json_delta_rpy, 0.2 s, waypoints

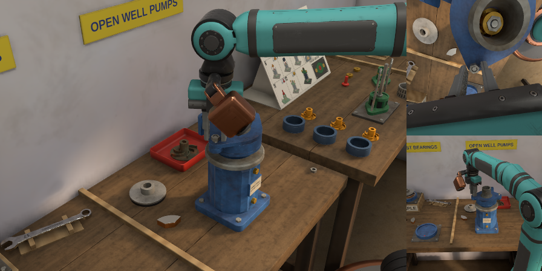R 553 23 998, 0 0 -100, -98 -19 0, 26. Camera 348 779 1480, 25 -81 -53, -96 -29 -1

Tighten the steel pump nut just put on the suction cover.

{"arm": {"position": {"x": 0.1, "y": 0.0, "z": -0.4}, "rotation": {"roll": 0.0, "pitch": 0.1, "yaw": 30.8}}}
